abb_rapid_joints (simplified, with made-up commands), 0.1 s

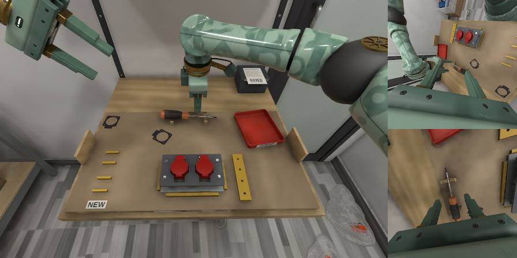R joints 99 5 -95 65 118 -99 0, 581 -11 128, 12 -1 -99, -99 -2 -12, 56. L joints 109 60 -82 102 157 -89 70, 466 183 325, 1 -70 -71, 0 71 -70, 60. Torso joints 319. Base. Head 0 50. Camera 151 0 501, 64 0 -77, 0 -100 0
T_ROB_R: MoveAbsJ [99.2,5.4,-95.2,64.9,117.6,-99.4,-0.5], v10, fine, tool0;
T_ROB_R: g_MoveTo 55.9;
T_ROB_L: MoveAbsJ [109.1,60.1,-81.5,102.1,156.9,-88.7,70.5], v10, fine, tool0;
T_ROB_L: g_MoveTo 60.0;
Set_torso [319.0];
Set_base [0.0,0.0,0.0];
Set_head [-0.1,49.9];

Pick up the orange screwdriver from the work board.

T_ROB_R: MoveAbsJ [97.7,3.4,-95.0,60.9,115.6,-98.0,-2.7], v200, fine, tool0;
T_ROB_L: MoveAbsJ [109.0,60.0,-81.5,102.2,156.6,-88.4,70.5], v10, fine, tool0;
Set_base [0.0,0.1,0.0];
